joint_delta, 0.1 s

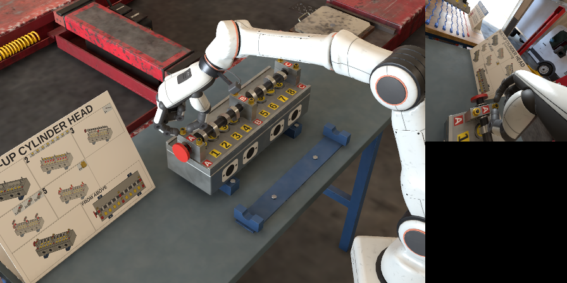R joints 36 18 89 18 60 -80, 632 -277 186, 0 0 -100, 98 20 0, 8, tips 23 44 155, 29 83 158, 9 63 99, -14 59 88, -31 58 79. Torso joints 416. Base. Camera 478 805 1178, 5 -73 -68, -100 -7 0

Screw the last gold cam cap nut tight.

R500500500500500500493t489505499i510495499m500500500r500500500l500500500 B500500500
